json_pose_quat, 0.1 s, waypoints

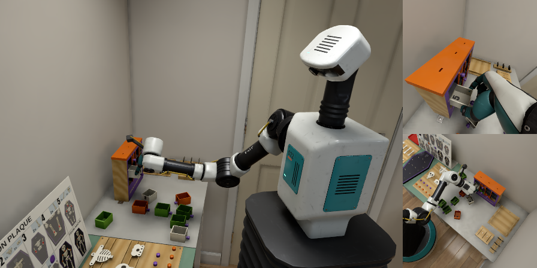R 486 -567 158, 42 -13 -90, -31 -95 0, 25, tips 16 19 124, 15 73 125, 6 45 63, -10 43 56, -22 42 51. Base. Camera 447 611 831, -18 -90 -39, -98 18 5
{"arm": {"position": [0.486, -0.567, 0.158], "rotation": [0.033, 0.962, -0.153, 0.222], "gripper": 0.025, "thumb": [0.016, 0.019, 0.124], "index": [0.015, 0.073, 0.125], "middle": [0.006, 0.045, 0.063], "ring": [-0.010, 0.043, 0.056], "little": [-0.022, 0.042, 0.051]}, "base": [0.000, 0.000, 0.000]}

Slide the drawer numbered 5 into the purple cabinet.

{"arm": {"position": [0.496, -0.570, 0.157], "rotation": [0.038, 0.960, -0.163, 0.224], "gripper": 0.009, "thumb": [0.017, 0.036, 0.121], "index": [0.017, 0.057, 0.122], "ring": [-0.011, 0.043, 0.055], "little": [-0.021, 0.040, 0.051]}, "base": [0.000, 0.000, 0.001]}
